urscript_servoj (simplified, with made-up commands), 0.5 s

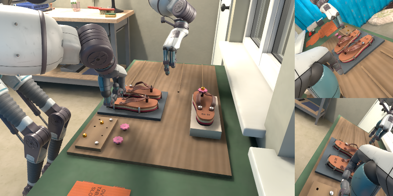R joints 102 69 -87 110 -71 54 126, 614 -274 86, 0 -1 -100, 13 99 -1, 0, tips 24 45 133, 27 69 136, 9 55 79. L joints 116 38 -102 86 123 -54 -64, 752 67 101, 1 -1 -100, 13 99 -1, 47, tips 21 -12 154, 21 -104 155, 9 -54 93. Torso joints 413. Base. Camera 879 -910 464, -21 86 -47, 97 23 0
right: servoj([1.7816, 1.2122, -1.5257, 1.9132, -1.2387, 0.9455, 2.2062])
right: rq_move(255)
right: set_thumb([0.024, 0.045, 0.133])
right: set_index([0.027, 0.069, 0.136])
right: set_middle([0.009, 0.055, 0.079])
left: servoj([2.0330, 0.6618, -1.7800, 1.5023, 2.1398, -0.9500, -1.1111])
left: rq_move(154)
left: set_thumb([0.021, -0.012, 0.154])
left: set_index([0.021, -0.104, 0.155])
left: set_middle([0.009, -0.054, 0.093])
set_torso([0.413])
set_base([0.000, 0.000, 0.0000])

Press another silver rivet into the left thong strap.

right: servoj([1.7953, 0.9658, -1.5202, 1.8602, -1.2117, 1.0855, 2.0628])
right: set_thumb([0.025, 0.050, 0.131])
right: set_index([0.028, 0.064, 0.133])
left: servoj([2.0311, 0.6622, -1.7798, 1.5020, 2.1401, -0.9490, -1.1126])
left: rq_move(153)
left: set_thumb([0.021, -0.011, 0.154])
left: set_index([0.022, -0.104, 0.155])
set_torso([0.414])
set_base([0.000, 0.000, -0.0001])
